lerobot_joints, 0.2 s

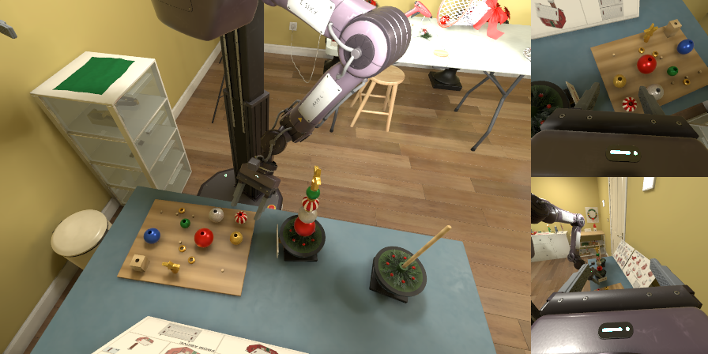R joints 68 49 -62 86 -45 58 -133, 529 -53 552, -17 98 -7, 98 17 10, 110. L joints 25 79 -115 112 50 -30 -106, 286 370 124, 68 8 -73, 11 -99 0, 71. Torso joints 900. Base. Camera 560 669 765, -49 -40 -78, -65 76 1
{"right_j1.pos": 67.7, "right_j2.pos": 48.9, "right_j3.pos": -62.1, "right_j4.pos": 86.4, "right_j5.pos": -45.0, "right_j6.pos": 58.3, "right_j7.pos": -133.4, "right_grip.pos": 100, "left_j1.pos": 25.2, "left_j2.pos": 79.2, "left_j3.pos": -115.1, "left_j4.pos": 112.1, "left_j5.pos": 50.3, "left_j6.pos": -29.9, "left_j7.pos": -106.5, "left_grip.pos": 65, "t1.pos": 899.7, "forward.pos": 0.0, "left.pos": 0.0, "turn_left.pos": 0.0}

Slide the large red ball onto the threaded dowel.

{"right_j1.pos": 67.7, "right_j2.pos": 48.9, "right_j3.pos": -62.1, "right_j4.pos": 86.4, "right_j5.pos": -45.0, "right_j6.pos": 58.3, "right_j7.pos": -133.4, "right_grip.pos": 100, "left_j1.pos": 28.3, "left_j2.pos": 74.4, "left_j3.pos": -111.4, "left_j4.pos": 109.4, "left_j5.pos": 42.9, "left_j6.pos": -32.7, "left_j7.pos": -105.4, "left_grip.pos": 65, "t1.pos": 899.7, "forward.pos": 0.0, "left.pos": -0.1, "turn_left.pos": 0.0}
